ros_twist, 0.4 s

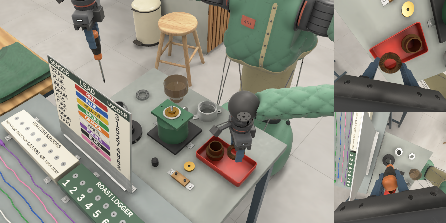R 768 -304 403, 0 1 -100, -91 -41 -1, 29. L 700 178 102, 0 0 -100, -78 -62 0, 57. Camera 1342 395 989, -55 -42 -72, -56 83 -5

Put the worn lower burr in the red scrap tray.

right_twist: {linear: {x: 0.002, y: 0.000, z: -0.001}, angular: {x: 0.00, y: 0.00, z: 0.00}}
right_gripper: {position: 0.023}
left_twist: {linear: {x: 0.004, y: 0.007, z: -0.032}, angular: {x: 0.00, y: 0.00, z: -0.04}}
left_gripper: {position: 0.047}
